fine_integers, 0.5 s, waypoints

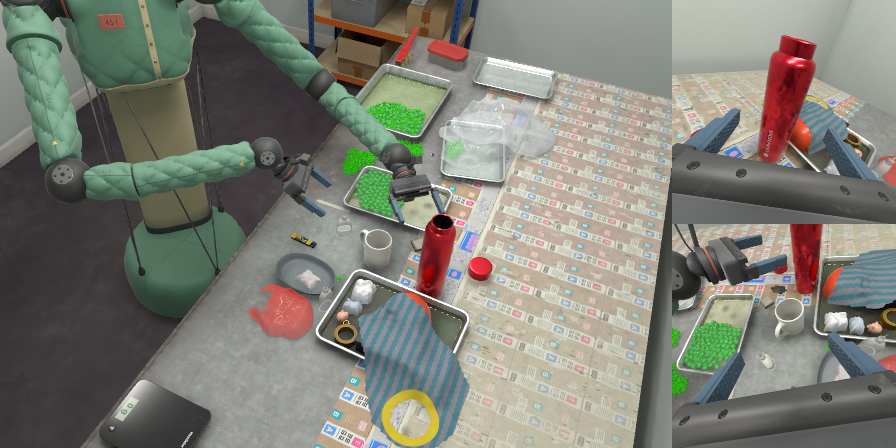R 690 410 224, 34 66 -67, 89 -45 0, 110. L 814 656 193, 98 -4 -21, -5 -100 0, 110. Camera 1830 33 1376, -65 24 -72, 33 94 1
68972,40965,22400,-21613,-13284,-9649,11000,81357,65599,19312,24218,-572,19565,11000

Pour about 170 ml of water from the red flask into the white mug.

68998,40989,22376,-21619,-13282,-9643,11000,85871,65398,18113,24212,-566,19560,11000
